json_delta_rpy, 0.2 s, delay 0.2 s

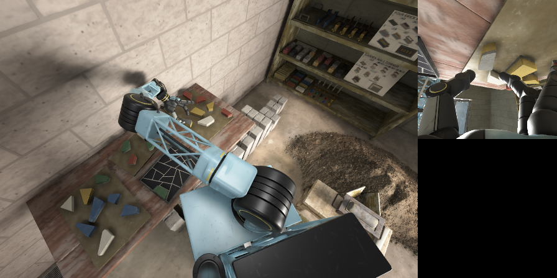R 770 100 84, -32 -49 -81, 84 -55 0, 51, tips 0 -39 176, 30 125 157, 0 36 178, -30 122 159. Base. Camera 5 182 1023, 49 -16 -85, -32 -95 0

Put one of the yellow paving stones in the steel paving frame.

{"arm": {"position": {"x": -0.2, "y": -0.3, "z": -6.0}, "grip": 0.32, "thumb": {"thumb_x": 0.0, "thumb_y": 1.7, "thumb_z": 0.3}, "middle": {"middle_x": 0.0, "middle_y": -1.8, "middle_z": 0.5}, "ring": {"ring_x": 0.0, "ring_y": -1.3, "ring_z": 1.2}}}
